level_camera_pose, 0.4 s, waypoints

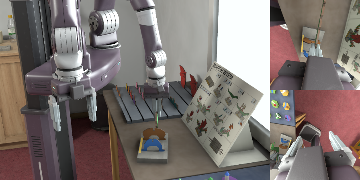R -181 432 931, 0 100 0, -85 0 -53, 94. L 63 605 1345, 1 100 1, 100 -1 -6, 4. Base. Camera 719, -1 35 94, 100 4 0
R455608483500600500415500447094 L516651586501600501600499494004 B500500500

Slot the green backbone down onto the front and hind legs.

L511654572500600500600500490000
